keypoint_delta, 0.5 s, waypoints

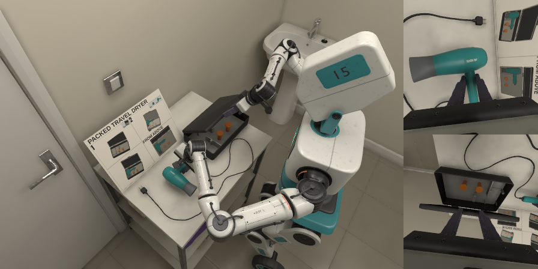R 154 896 870, -43 83 36, -63 0 -77, 50. L -70 1042 639, -27 94 22, -73 -35 59, 28. Base. Camera 1106, 2 78 63, 100 -2 0

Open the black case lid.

R424435566509511485515509491 L500499499522510483481491517 B500500500
